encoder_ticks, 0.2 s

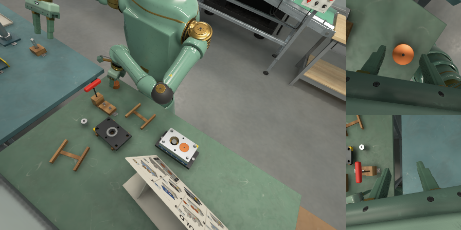R joints 102 64 -65 123 -132 116 9, 465 -273 311, 46 8 -88, 18 -98 0, 51. L joints 77 8 -93 116 -148 97 5, 315 -79 49, 7 -25 -97, -96 -29 0, 66. Torso joints 323. Base. Camera 772 482 798, -52 -20 -83, -54 83 14
3203,2779,1311,3451,541,3370,2147,51,2929,2138,990,3365,360,3154,2109,66,323,0,0,2048

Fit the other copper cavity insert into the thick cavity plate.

3203,2779,1311,3451,541,3370,2147,51,2913,2137,977,3351,346,3137,2110,66,323,0,0,2048
